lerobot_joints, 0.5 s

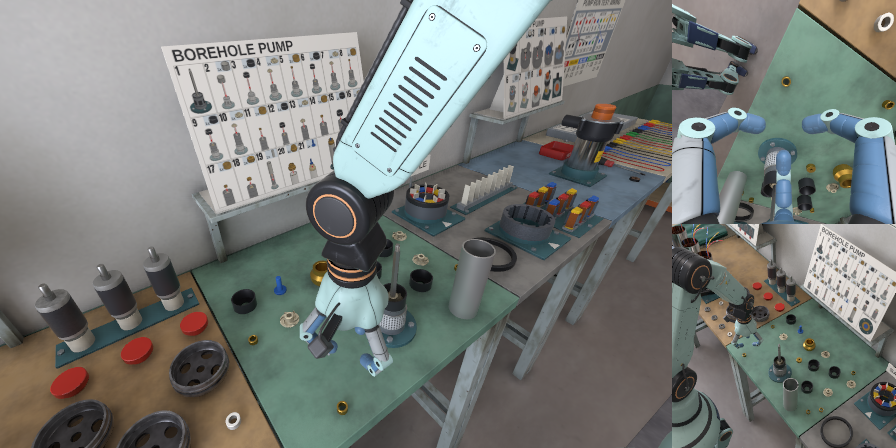R joints -21 13 130 -7 30 26, 318 125 917, 0 -1 -100, 100 1 0, 44, tips 0 -30 133, 26 15 133, -26 15 132. Torso joints 269. Base. Camera 75 308 1336, 70 -46 -55, -57 -82 -3
{"j1.pos": -20.8, "j2.pos": 12.8, "j3.pos": 130.3, "j4.pos": -6.7, "j5.pos": 29.6, "j6.pos": 25.9, "grip.pos": 31, "thumb_x.pos": 0.0, "thumb_y.pos": -30.5, "thumb_z.pos": 132.5, "index_x.pos": 25.9, "index_y.pos": 14.9, "index_z.pos": 132.8, "middle_x.pos": -26.5, "middle_y.pos": 14.7, "middle_z.pos": 132.5, "t1.pos": 269.3, "forward.pos": 0.0, "left.pos": 0.0, "turn_left.pos": 0.0}

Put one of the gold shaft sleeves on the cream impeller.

{"j1.pos": -25.4, "j2.pos": 24.2, "j3.pos": 131.4, "j4.pos": -12.0, "j5.pos": 17.2, "j6.pos": 36.0, "grip.pos": 31, "thumb_x.pos": 0.0, "thumb_y.pos": -30.4, "thumb_z.pos": 132.5, "index_x.pos": 25.9, "index_y.pos": 14.8, "index_z.pos": 132.9, "middle_x.pos": -26.6, "middle_y.pos": 14.8, "middle_z.pos": 132.4, "t1.pos": 269.3, "forward.pos": -0.1, "left.pos": 0.2, "turn_left.pos": 0.0}
